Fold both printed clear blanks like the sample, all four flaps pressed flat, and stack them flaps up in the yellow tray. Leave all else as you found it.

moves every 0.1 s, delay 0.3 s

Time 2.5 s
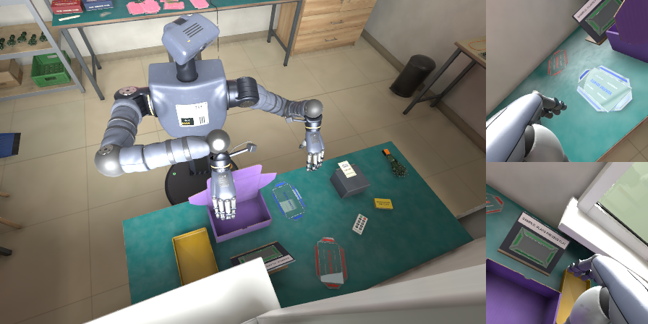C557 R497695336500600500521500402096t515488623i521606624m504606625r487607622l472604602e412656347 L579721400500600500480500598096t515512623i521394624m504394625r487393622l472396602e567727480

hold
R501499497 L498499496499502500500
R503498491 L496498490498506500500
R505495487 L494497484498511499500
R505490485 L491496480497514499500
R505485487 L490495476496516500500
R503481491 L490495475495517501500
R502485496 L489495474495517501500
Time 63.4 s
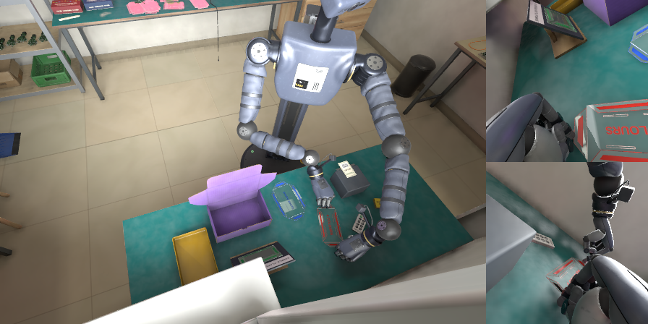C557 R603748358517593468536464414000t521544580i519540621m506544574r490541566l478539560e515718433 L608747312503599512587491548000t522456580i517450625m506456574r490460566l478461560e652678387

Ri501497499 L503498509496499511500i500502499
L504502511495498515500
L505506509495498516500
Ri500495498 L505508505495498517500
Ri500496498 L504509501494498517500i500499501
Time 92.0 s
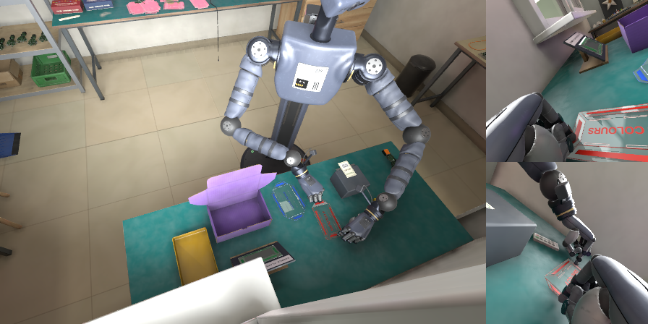C557 R594747363532591472552459425000t521544580i517548624m506544574r490541566l478539560e496713434 L613748325464592486563536569000t522456580i517454624m506456574r490460566l478461560e686687409

R502500491501500504500
R501501489501500506500 Li497485503
R502502488501500506500e505489486 Li497484503
R502504489501500504500e505491489
R502507491501500503500
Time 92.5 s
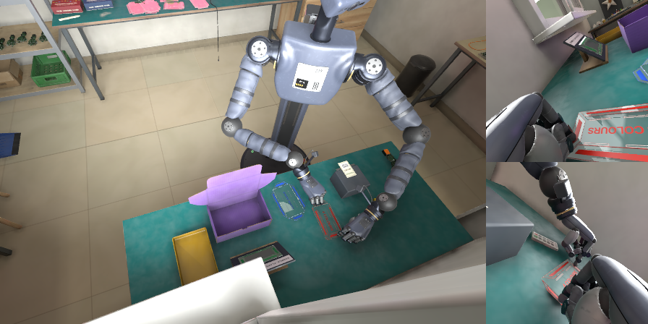C557 R595746360528592473554462425000t521544580i517547624m506544574r490541566l478539560e497711431 L613748325464592486563536569000t522456580i517453624m506456574r490460566l478461560e686687409

R501507495 Li498489502
R500506498 Li499495500
R500508499 Li499498500
R501510499 Li500501499
R500513499 L500512501i500502499
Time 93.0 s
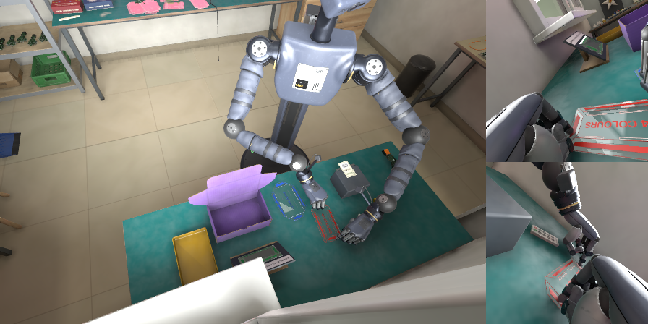C557 R595748357523594474556466425000t521544580i517548625m506544574r490541566l478539560e500707426 L612749324464592485563536569000t522456580i515439628m506456574r490460566l478461560e685687409

R500515500 L500510501i500503499
R500515500 L500505501i500504499
L500500501i501505499
L500495501i501505499
Ri500502501 L503489500i500503499
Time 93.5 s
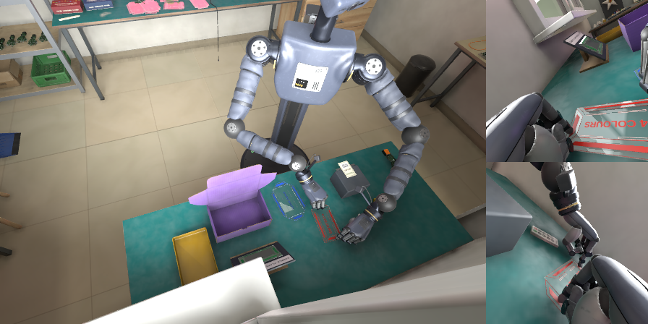C557 R595748357524593473556464425000t521544580i517547624m506544574r490541566l478539560e500708427 L612749324464592485563536569000t522456580i515440627m506456574r490460566l478461560e685687409

L507480500i500503499e510481500
L508478501i500503499
Ri499503501 L504487500i500501500
R500515500
Ri499503501 L500502498
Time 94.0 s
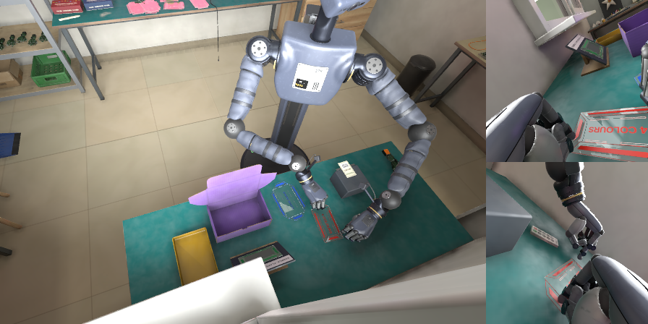C557 R595748357524593473556464425000t521544580i518546624m506544574r490541566l478539560e500708427 L614742325465593486563534569000t522456580i517452625m506456574r490460566l478461560e688682409

Ri499504501
hold
hold
L495506504500499502500
Ri499505502 L488512510500499504500
L483517515499499506500
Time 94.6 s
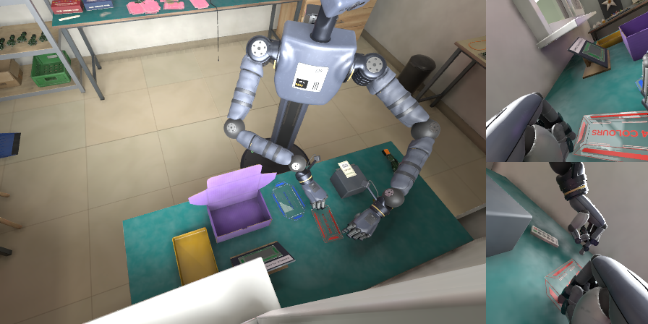C557 R595748357524593473556464425000t521544580i517546624m506544574r490541566l478539560e500708427 L614740326465593487563534569000t522456580i517452625m506456574r490460566l478461560e690679409

L480518517498499507500
R500511500i499505502 L486517512499499505500
R500506500 L494513504
R500501499 L500510499
R500495499 L501508499
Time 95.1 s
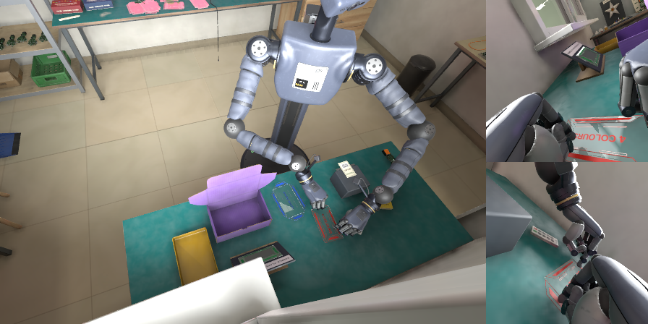C557 R595748357524593473556464426000t521544580i517547624m506544574r490541566l478539560e500708427 L607745332458589484559540570000t522456580i517452625m506456574r490460566l478461560e690685412

R500489500 L501509500
R500486500i500501500 L500513501i500501500
R497491503500496498500i500499500 L500514501
R495498507500491495500i500499500 Li500502499
R493502508500489493500
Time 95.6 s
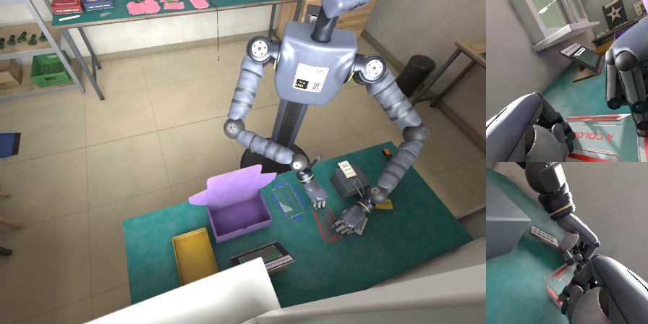C557 R595746357523594474556466425000t521544580i517550625m506544574r490541566l478539560e500707426 L606749333456588484558542570000t522456580i517451625m506456574r490460566l478461560e688689414

R492503509500489493500 Li500501500
R495507507500492496500 Li500501500
R498512503
R500511500 Li500501500
R500507499501500500500 L500514501502500499500
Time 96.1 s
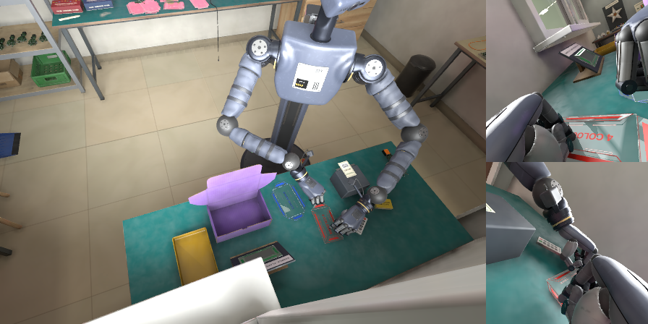C557 R593743361534591478563460434000t521544580i517547624m506544574r490541566l478539560e491702426 L606749333455588483558543570000t522456580i517453624m506456574r490460566l478461560e688690415

Li500501500
hold
L501514502
hold
R500501498 L500514501
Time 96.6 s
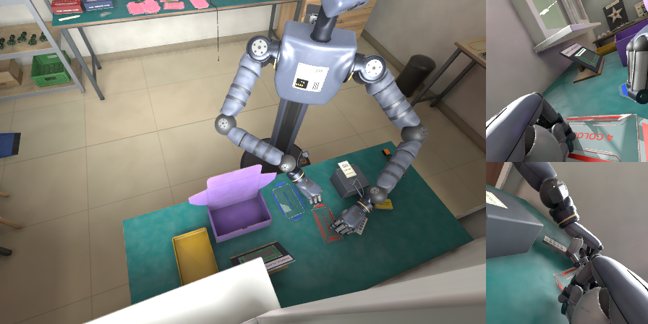C557 R593747363536591479565460436000t521544580i517547624m506544574r490541566l478539560e490703427 L606749333455588483557543570000t522456580i517452625m506456574r490460566l478461560e688690415

hold
Li500502499
R500501498
Li501503499
hold
R500503497
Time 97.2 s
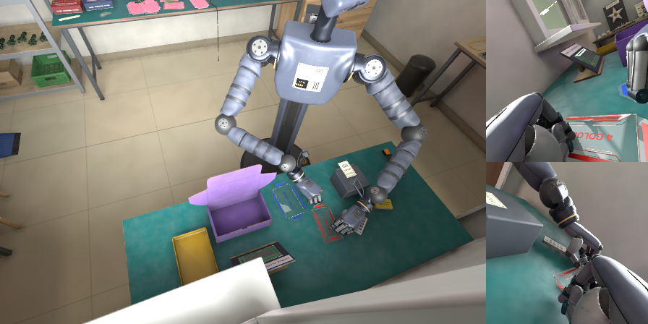C557 R593747363536591479565460436000t521544580i517547624m506544574r490541566l478539560e490703427 L606749333455588483557543570000t522456580i517451625m506456574r490460566l478461560e688690415

R501508495500501500500 Li500504499
R502510494
R503507492 Li500503499
R502504490 Li500502499
R501503492
R501503494 Li500501500
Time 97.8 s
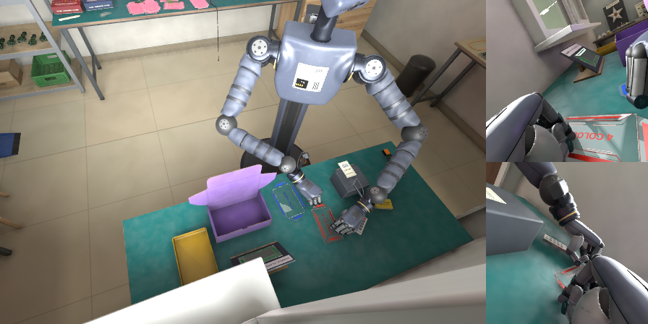C557 R593749362536591478564459435000t521544580i517547624m506544574r490541566l478539560e491704427 L606749333455588483557543570000t522456580i517452625m506456574r490460566l478461560e688690415

R500501494
R500499494
R500497493
R501496491i499505502 Li500502499
R501497490500500502500
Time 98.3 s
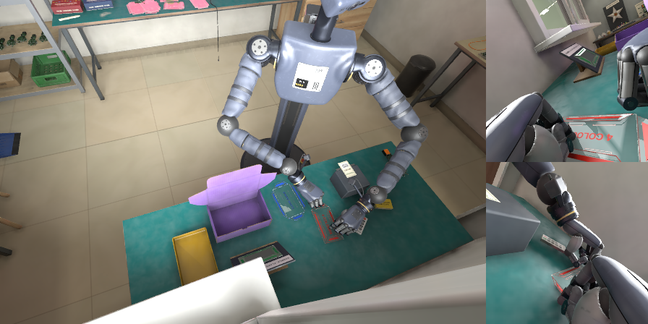C557 R594748360536591479564459435000t521544580i518544623m506544574r490541566l478539560e493702425 L606749333455588483557543570000t522456580i517452625m506456574r490460566l478461560e688690415

R502498491500500504500i499504501
R501500490500500506500 Li500502499
R501502489500500506500i500501500
R501504490500500504500i500501501
R501505493501500503500i500501500
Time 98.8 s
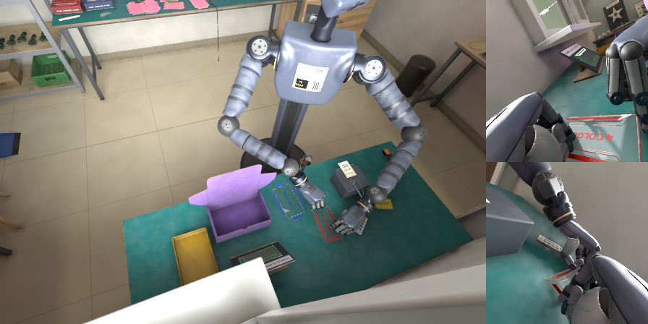C557 R594746357533592478565461435000t521544580i517548625m506544574r490541566l478539560e494700422 L606749333455588483557543570000t522456580i517453624m506456574r490460566l478461560e688690415

R501506496i500501500
R501507498
R500509498i500501501 Li500501499
R500510499500500500500i499502501
R500513499i499500500 Li500501499
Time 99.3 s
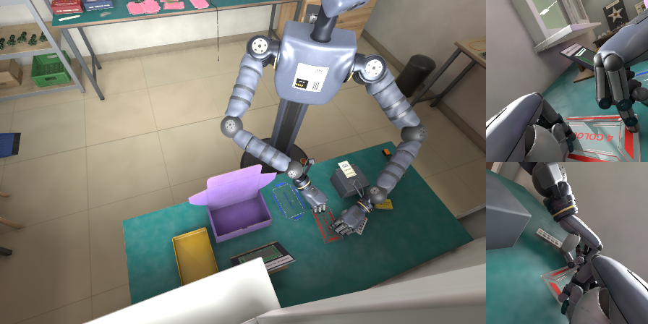C557 R594747353526594479568466435000t521544580i517548624m506544574r490541566l478539560e497697419 L606749333455588483557543570000t522456581i517453624m506456574r490460566l478461560e688690414

R500515499i499502500 L501512502i500500499
Ri499503501 L501507502
Ri500502501 L500502501
Ri499504501 L500496500i500500499
R499515500 L502490494i500500499
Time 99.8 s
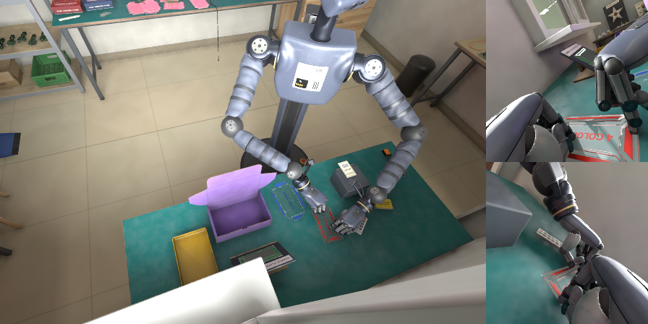C557 R595748353528593477568464436000t521544580i518546624m506544574r490541566l478539560e498698419 L606749333455588482557543570000t522456581i517452624m506456574r490460566l478461560e688690415

L508485479
Ri499503501 L512484470i500499500e493497490
L511487472i499497501e493497490
Re502501499 L507492480
Ri499505502 L503497490i500498501
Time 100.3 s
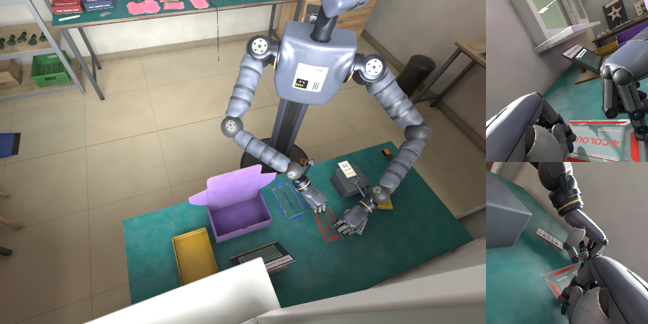C557 R595748353528593478568464436000t521544580i518545624m506544574r490541566l478539560e498698419 L607745330456588484558541570000t521457581i518455623m506456574r490460566l478461560e689687413

hold
Ri499506502 L501502498i500498501
Ri499506502
R499513500i499506502
R499509500i499507502
